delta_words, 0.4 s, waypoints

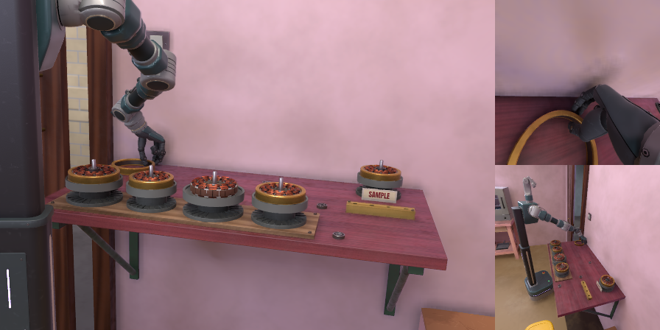R -321 457 1845, -1 100 0, 73 0 68, 21, tips 15 28 124, 23 64 126, 6 65 125, -10 40 66, -21 39 59. Base. Camera 478, 1 24 97, 100 -4 0

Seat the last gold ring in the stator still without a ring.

R down 3 tipaway 0 close 14t500507500i500491500m500493500r500500500l500500499 B500499500
